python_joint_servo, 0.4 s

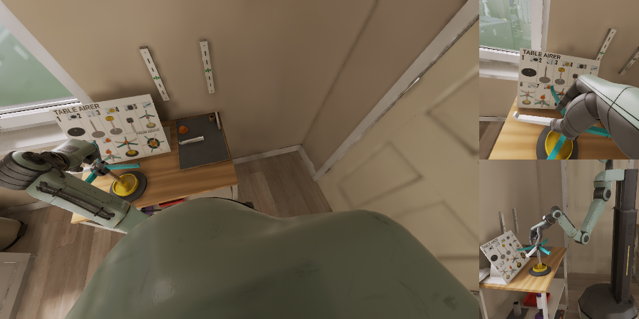R joints -38 33 107 -30 -105 63, 640 323 236, 23 32 -92, 82 -58 0, 10, tips 19 36 149, 21 76 151, 8 53 86, -13 48 79. Torso joints 548. Base. Camera 89 -33 772, 45 -25 -86, -49 -87 0
arm.servo_j([-0.656, 0.576, 1.872, -0.525, -1.833, 1.107])
arm.gripper.move(0.010)
arm.move_thumb(0.019, 0.036, 0.149)
arm.move_index(0.021, 0.076, 0.151)
arm.move_middle(0.008, 0.053, 0.086)
arm.move_ring(-0.013, 0.048, 0.079)
torso.move(0.548)
base.move(0.000, 0.000, 0.000)

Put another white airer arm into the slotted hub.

arm.servo_j([-0.542, 0.556, 1.937, -0.545, -1.877, 1.091])
arm.move_thumb(0.019, 0.036, 0.148)
arm.move_index(0.021, 0.077, 0.151)
arm.move_middle(0.008, 0.053, 0.088)
arm.move_ring(-0.014, 0.048, 0.079)
